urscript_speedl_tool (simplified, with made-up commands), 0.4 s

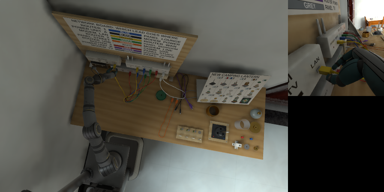R -201 1157 422, 18 60 78, 97 -1 -23, 8, tips 14 25 104, 14 54 105, 6 38 52. Base. Camera 1356, 1 98 19, 100 -1 0

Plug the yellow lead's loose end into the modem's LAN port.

speedl(in_tool([-0.002, 0.000, -0.001, 0.00, 0.00, 0.00]), a=5)
rq_move(233)
set_thumb([-0.003, 0.001, -0.001])
set_index([-0.001, -0.005, 0.001])
set_middle([-0.001, -0.001, 0.013])
set_base([0.000, 0.000, 0.000])
